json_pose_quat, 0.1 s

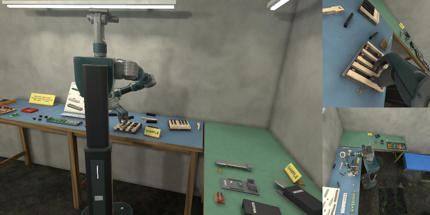R 297 -107 59, -9 4 -100, -38 -92 0, 18, tips 15 30 125, 23 65 125, 6 62 125, -10 42 60, -22 41 53. Base. Camera -1089 -217 590, 95 -13 -28, -12 -99 5
{"arm": {"position": [0.297, -0.107, 0.059], "rotation": [0.011, -0.980, 0.194, 0.047], "gripper": 0.018, "thumb": [0.015, 0.030, 0.125], "index": [0.023, 0.065, 0.125], "middle": [0.006, 0.062, 0.125], "ring": [-0.010, 0.042, 0.060], "little": [-0.022, 0.041, 0.053]}, "base": [0.000, 0.000, 0.000]}

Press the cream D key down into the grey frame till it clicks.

{"arm": {"position": [0.298, -0.106, 0.064], "rotation": [0.003, -0.984, 0.176, 0.003], "thumb": [0.014, 0.030, 0.125], "index": [0.024, 0.064, 0.125], "middle": [0.006, 0.063, 0.125], "ring": [-0.010, 0.040, 0.063], "little": [-0.021, 0.039, 0.058]}}
